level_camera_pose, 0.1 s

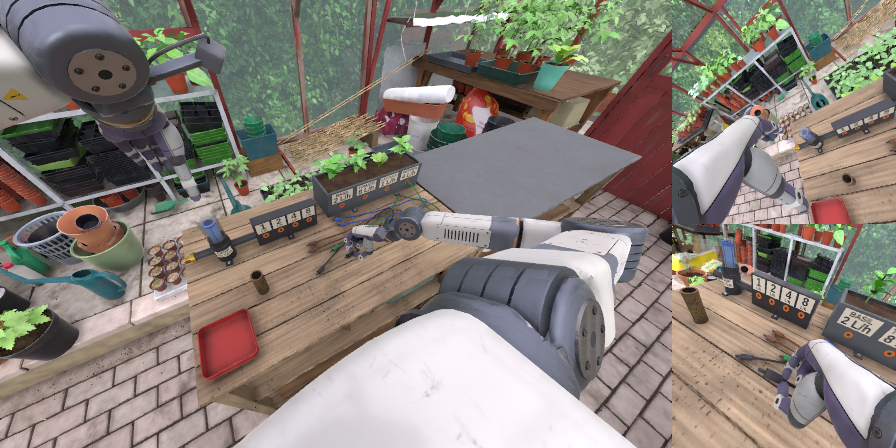R 53 594 413, -33 91 -27, -64 -1 77, 0, tips 18 36 106, 19 53 108, 7 45 63, -10 42 56, -22 42 51. L -257 223 315, 0 100 0, 63 0 -77, 96, tips 15 12 123, 21 -106 124, 4 -106 125, -13 -107 122, -28 -104 102. Base. Camera 1452, 0 74 68, 100 0 0
R513648353467591473436499577000t500500500i500500500m500500500r500500500l500500500 L436556329500600500563500423096t500500500i500500500m500500500r500500500l500500500 B500500500

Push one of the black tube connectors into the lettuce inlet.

R522648360463591480451499587000t501506497i501495497m500499500
